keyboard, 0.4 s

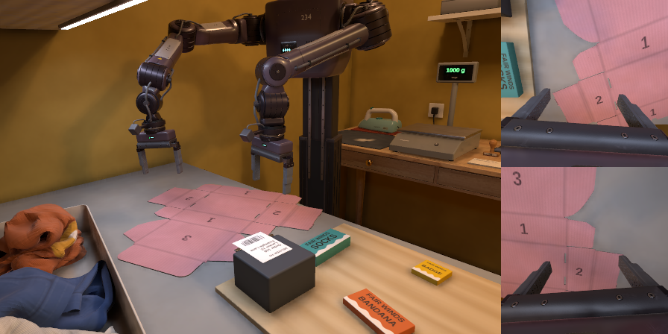R -288 308 1028, 7 100 -2, -96 7 28, 110. L 41 306 868, -4 100 5, -62 -7 78, 110. Base. Camera 442, -1 29 96, 100 4 0

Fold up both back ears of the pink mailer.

R> a2 f45 s3 x39 L> a2 f44 s2 x40
